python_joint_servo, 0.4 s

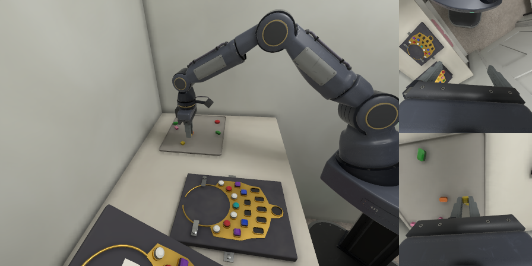R joints 48 38 -16 65 -1 61 -6, 344 -671 60, 0 0 -100, 79 62 0, 15. L joints -42 24 5 55 -17 115 42, 376 31 467, 0 0 -100, 0 100 0, 110. Torso joints 505. Base. Camera 722 -117 518, -50 -65 -57, -77 64 -5
right.servo_j([0.832, 0.657, -0.271, 1.132, -0.018, 1.067, -0.109])
right.gripper.move(0.015)
left.servo_j([-0.735, 0.422, 0.089, 0.956, -0.301, 2.010, 0.725])
left.gripper.move(0.110)
torso.move(0.505)
base.move(0.000, 0.000, 0.000)

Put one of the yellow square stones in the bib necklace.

right.servo_j([0.631, 0.473, -0.271, 1.484, -0.132, 0.934, 0.100])
right.gripper.move(0.000)
left.servo_j([-0.736, 0.424, 0.089, 0.951, -0.302, 2.013, 0.725])
